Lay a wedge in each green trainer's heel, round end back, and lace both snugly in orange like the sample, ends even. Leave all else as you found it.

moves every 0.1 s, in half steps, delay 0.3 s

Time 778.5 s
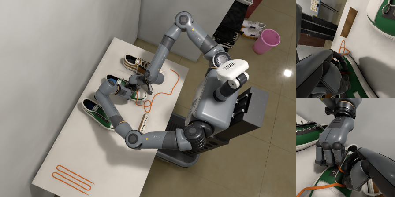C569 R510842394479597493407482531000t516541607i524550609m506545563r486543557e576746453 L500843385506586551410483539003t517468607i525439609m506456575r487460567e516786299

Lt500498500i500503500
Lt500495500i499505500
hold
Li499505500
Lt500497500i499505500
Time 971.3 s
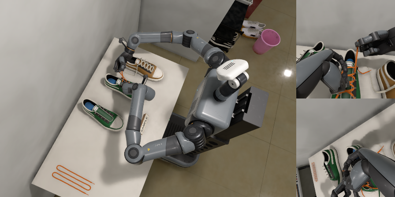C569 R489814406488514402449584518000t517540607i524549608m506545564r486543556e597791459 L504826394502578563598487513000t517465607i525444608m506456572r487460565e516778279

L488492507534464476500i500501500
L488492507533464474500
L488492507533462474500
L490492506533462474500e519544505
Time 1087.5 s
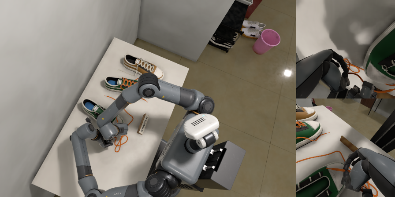C569 R491841329468589532595532504000t518539608i524550609m506545563r486543556e526729350 L487840312586542528518423561000t518460608i524449610m506455564r486457556e473785230

R501508508518470508500e495510493 L498502505
R501510508523462508500e495514491 L496502506
R499508509521466509500e495512491 L495502504
R498504505513478506500e496510495
hold
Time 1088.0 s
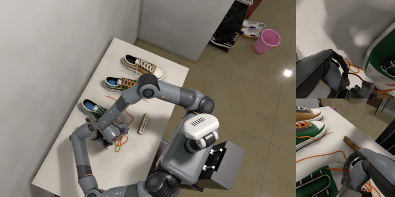C569 R491842331460585534592535520000t518539608i524550609m506545563r486543556e525731349 L486841313586542528518423562000t518460608i524449610m506455564r486457556e473785231

hold
L500500500
hold
hold
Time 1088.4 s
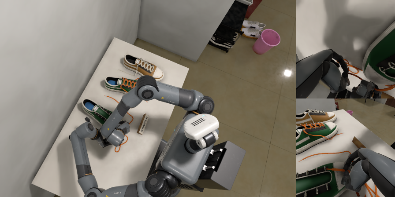C569 R490843331453581535587536535000t518539608i524550609m506545563r486543556e524732348 L486841313586542528518423562000t518460608i524449610m506455564r486457556e472785231

L502500499
R501500502
hold
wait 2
R500494496 L502498499
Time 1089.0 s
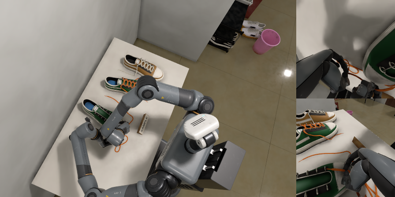C569 R490843332453581535587536534000t518539608i524550609m506545563r486543556e524732348 L486841313586542528518423562000t518460608i524449610m506455564r486457556e473785231

R502488493e502496506 L503496497
Re501500508
hold
R500500500
hold
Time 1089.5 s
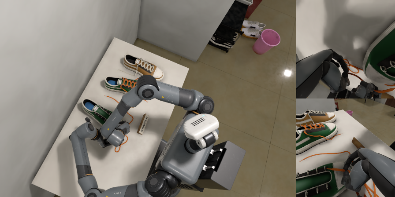C569 R490841331453581535587536534000t518539608i524550609m506545563r486543556e525732349 L486841312586543528518423561000t518460608i524449610m506455564r486457556e473785231

hold
hold
R503508503 L501502502
R504514505e498514511 L501504504
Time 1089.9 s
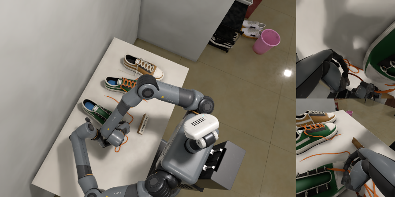C569 R490841331453581535587536534000t518539608i524550609m506545563r486543556e525732349 L486841312586542528518423562000t518460608i524449610m506455564r486457556e473785231

R502510506 L501504502
hold
hold
hold
hold
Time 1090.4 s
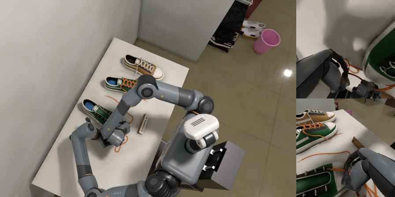C569 R491843332453581535587536534000t518539608i524550609m506545563r486543556e524734351 L486841313586542528518423562000t518460608i524449610m506455564r486457556e473785231

hold
hold
hold
hold
hold
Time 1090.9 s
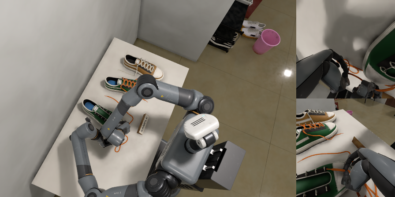C569 R491843332453581535587536534000t518539608i524550609m506545563r486543556e524734351 L486841313586542528518423562000t518460608i524449610m506455564r486457556e473785231

R500494496 L502498499
R502490493e502502510 L501496497
R500492496 L501496497
hold
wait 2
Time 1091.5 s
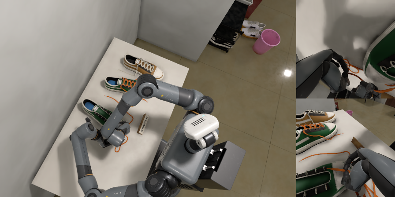C569 R491842331453581535587536534000t518539608i524550609m506545563r486543556e524734352 L486841312586542528518423561000t518460608i524449610m506455564r486457556e473785230

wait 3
R501504502 L499502503
R500508504e498514511 L499504503
L499502503
hold
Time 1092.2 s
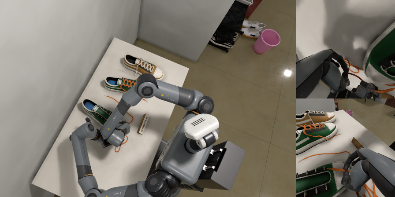C569 R491842331453581535587536534000t518539608i524550609m506545563r486543556e524734352 L486841313586542528518423562000t518460608i524449610m506455564r486457556e473785231

R500500500
hold
hold
hold
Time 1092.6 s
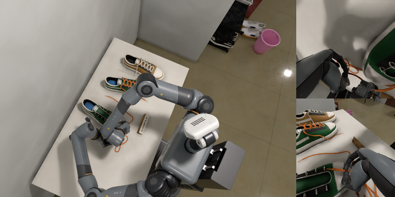C569 R490843331453581535587536534000t518539608i524550609m506545563r486543556e524736353 L486841313586542528518423562000t518460608i524449610m506455564r486457556e473785231

R501494497 L501498497
R500490494 L503496497
R500492496 L501496497
R501496497
L500500500
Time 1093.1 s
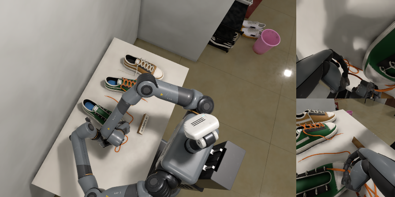C569 R490842331453581535587536534000t518539608i524550609m506545563r486543556e524735353 L486841313586543528518423562000t518460608i524449610m506455564r486457556e473785231

hold
R501502502
R500508504 L499502503
R499514509 L498504505
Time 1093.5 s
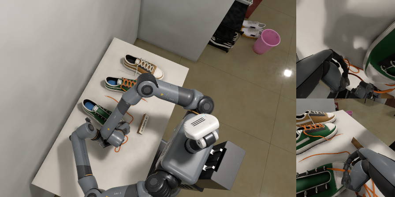C569 R490841330453581535587536534000t518539608i524550609m506545563r486543556e524735353 L486841312586542528518423562000t518460608i524449610m506455564r486457556e473785230

L500504504
hold
R500500500
hold
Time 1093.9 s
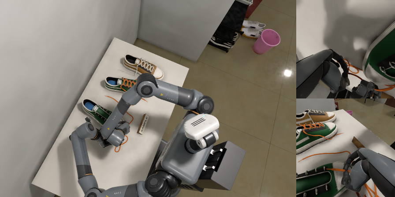C569 R490843332453581535587536534000t518539608i524550609m506545563r486543556e524736353 L486841313586542528518423562000t518460608i524449610m506455564r486457556e473785231

hold
hold
hold
hold
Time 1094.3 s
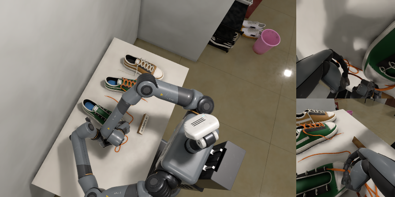C569 R490843332453581535587536534000t518539608i524550609m506545563r486543556e524736353 L486841313586542528518423561000t518460608i524449610m506455564r486457556e473785231

L500500500
R499498503 L498500501501502497500
R497498508 L495500504503504490500
R494500511 L494502507504504488500
R492502512e501510514 L495502508504506488500
R493502509497506497500e502522527 L495502508504506488500
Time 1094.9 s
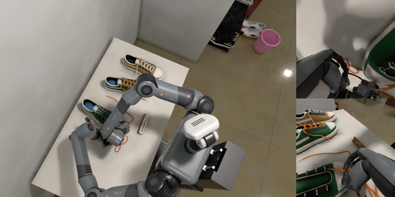C569 R490843332453581535587536534000t518539608i524550609m506545563r486543556e524736354 L485841313588539527516422561000t518460608i524449610m506455564r486457556e473786232

R493502505492516490500e502532532 L494502507503506486500
R490502502488526485500e501534525 L494502507503506486500
R489502500485532482500 L494502507504506488500
R489502498484534481500 L494502507503506490500
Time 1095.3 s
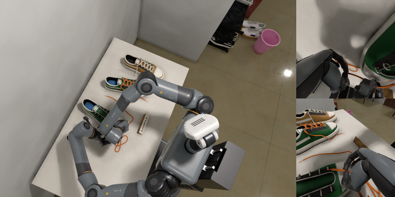C569 R488843334458583535590534529000t518539608i524550609m506545563r486543556e525740359 L484842315592530524511419558000t518460608i524449610m506455564r486457556e473788236

R489502500484532481500 L494500507503504492500
R492502501482530486500 L494500507502502495500
R491500504476526494500 L494500507
R492498507472522505500 L496500506
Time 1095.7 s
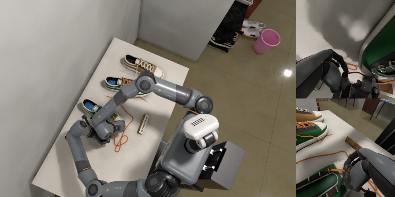C569 R487844334479592532598522502000t518539608i524550609m506545563r486543556e525748363 L483842316595522521507417556000t518460608i524449610m506455564r486457556e473789241

R494496511468520512500 L496500506
R494496511469518514500 L496500506
R492496514472518511500 L494500507
R492496514483520500500 L494502507
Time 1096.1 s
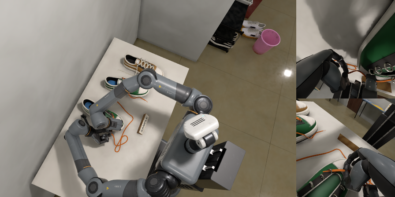C569 R485844335481597514595522478000t518539608i524550609m506545563r486543556e529751373 L481842318596521521506417555000t518460608i524449610m506455564r486457556e473789243

R491498516495520487500 L494502507
R492500514501514485500
R496500506501506491500 L498500501
R500500500501502497500
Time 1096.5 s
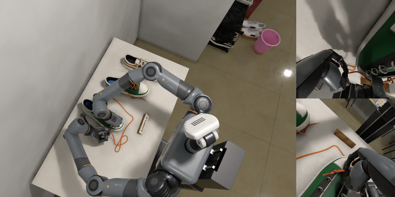C569 R483843339485599507591517463000t518539608i524550609m506545563r486543556e533754380 L480842319596521521506417555000t518460608i524449610m506455564r486457556e473789245

hold
hold
hold
L499502503t501496497i500504496m500500501r500501501
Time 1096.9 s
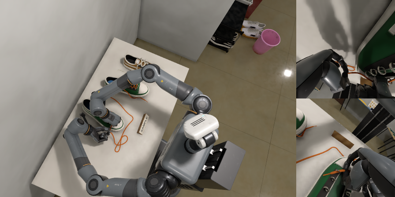C569 R483844339487599507591515461000t518539608i524550609m506545563r486543556e532755378 L480842319596521521506417555000t518460608i524449610m506455564r486457556e473789245

L500504504t500501499i500499498m500501505r500502504
L498504505t500506499i501493499m500499507r500501505
L491500504t500508500i501491500m500501509r500502507
L480492499m500500507r500501507
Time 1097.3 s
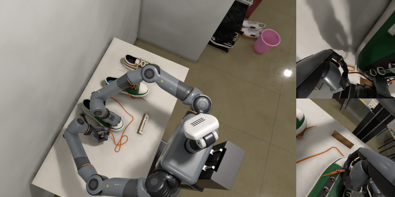C569 R483844339487599507591515461000t518539608i524550609m506545563r486543556e532755378 L480843320596521521506417555000t517460607i524448609m506456566r487458559e473789246

L474488495
L483492494
L493496498
L500498500
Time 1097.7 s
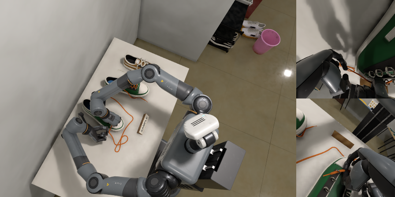C569 R483844339487599507591515461000t518539608i524550609m506545563r486543556e532755378 L476841320596521521506417555003t517468607i525440609m506456574r487460566e473788248

hold
hold
Lt500496500i500503500
Rt500502498i500499498m500499503r500499503 Lt500494500i500505500
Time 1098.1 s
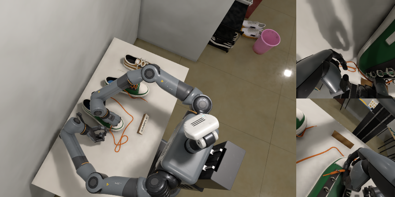C569 R483844339487599507591515461000t518539608i524550609m506545563r486543556e532755378 L476841319596521521506417555004t517468607i525440609m506456575r487460567e473788248

Rt500497499i501505499m500498507r500499505 Li500505500
Rt500494500i501509500m500501508r500498508 Li500505500
Rt500493501i501510501m500500509 Lt500498500i500505499
Rr500499505 Lt500497500i500505500
Rt500498500i500502500r500499503 Lt500497500
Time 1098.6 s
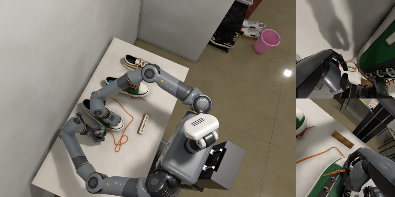C569 R483844339487599507591515461000t517537607i524553608m506544568r487542560e533755378 L476841319596521521506417555000t517463607i525444609m506456575r487460567e473788248

Lt500496500
R500496500 L501498502501502504500t500499499i500502499
R500478504499500503500 L504492509512516521500t501498499i500503498m500500498r500500498
R498460511491502505500 L508484516525532542500m500500497r500500497
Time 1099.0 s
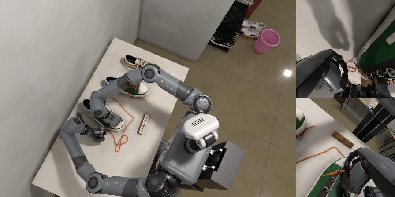C569 R483844339487599507591515461004t517532608i525561609m506544575r487540566e533755378 L476841319596521521506417555000t517461608i524449610m506456575r487460567e473788248

R499460524478504515500 L512478519529540553500
R500470534466506522500 L512476521530540555500t500498499m500500497r500500497
R500478543459506527500 L512478521531540552500m500500497
R498482544455508528500 L514478518531540552500r500499498
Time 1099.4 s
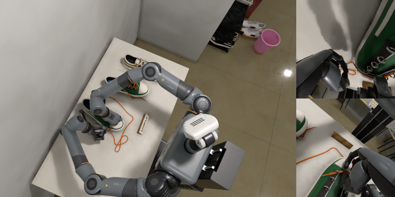C569 R482837341481598500590517459004t517532607i525560609m506544575r487540566e537752384 L477839322590543507538416538000t517461608i524449609m506456572r487460564e470782244

R496482540455508528500 L515480516529540553500
R497484537460506529500 L515480516531540552500
R499490524475504518500 L514486520531540552500
L514492525531538552500
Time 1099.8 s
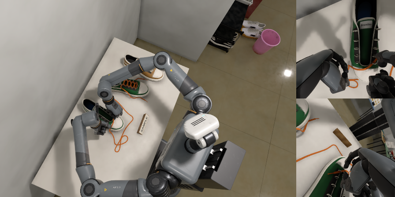C569 R481833349464590475584520449004t517532607i525560609m506544575r487540566e554756400 L478836325570572497572431507000t517461608i524450609m506456569r487459562e468774239

L511504528531538552500
L510512531531540552500
L511514534528538551500
L511518534526534546500
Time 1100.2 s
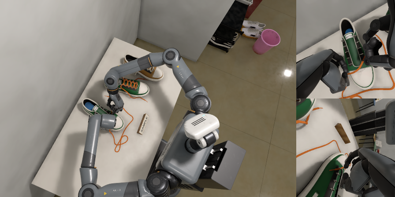C569 R481831352454580463580521444004t517532607i525560609m506544575r487540566e560758403 L480835331531595502590472466000t517461608i524450609m506456569r487459562e468770235

L507528523518522530500
L500534511
L490528506
L484514508500500500500
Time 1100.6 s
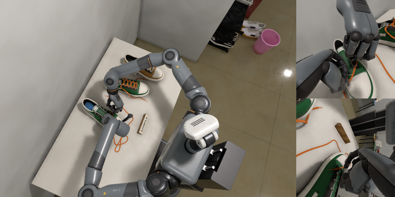C569 R481831352454581463581521444004t517532607i525560609m506544575r487540566e560758403 L482838338503599515582506443000t517461608i524450609m506456569r487459562e468772235

L482504509
L481500507
hold
hold
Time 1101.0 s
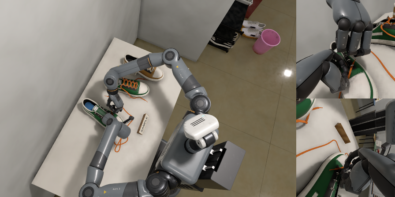C569 R481831352454581463581521444004t517532607i525560609m506544575r487540566e560758403 L479843339501599516581508442000t517461608i524450609m506456569r487459562e468774236

L500500500
hold
R503502501499498503500
R504518505497490508500
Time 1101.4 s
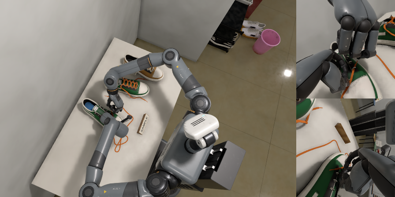C569 R481831352454581463581521444004t517532607i525560609m506544575r487540566e560758403 L477843340501599516581509442000t517461608i524450609m506456569r487459562e468774236

R505534509495480515500e507516502
R506542510494476517500 Li500502499
R506542510494476517500
R501536504495482515500
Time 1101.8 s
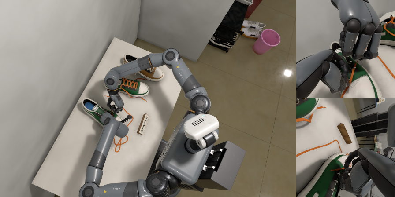C569 R481834353452577458583525450004t517532607i525560609m506544575r487540566e561761403 L477843340501599516581509442000t517461608i524450609m506456569r487459562e468774236

R497526497497488510500
R491520493
R489516489
R492514490 Lt500499499
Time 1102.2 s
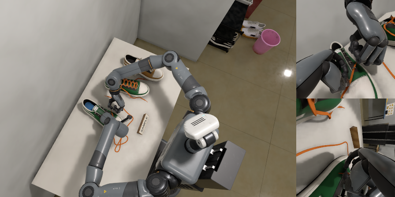C569 R481842354451570448586532461004t517532607i525560609m506544575r487540566e561766403 L477843340501599516581508442000t517461608i524450609m506456569r487459562e468774236

R495510491
L500498500
R497500499
hold
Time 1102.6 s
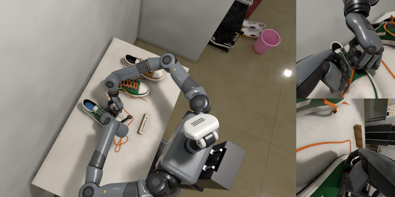C569 R480845352451570448587532462004t517532607i525560608m506544575r487540566e558768401 L477843340501599516581508442000t517461607i524450609m506456569r487459562e468774236

hold
R501502497t500504500i500498500
R503502497t500506500i500496500
R503502497i500496501 Lt501498499
R503502497t500504500i500496501
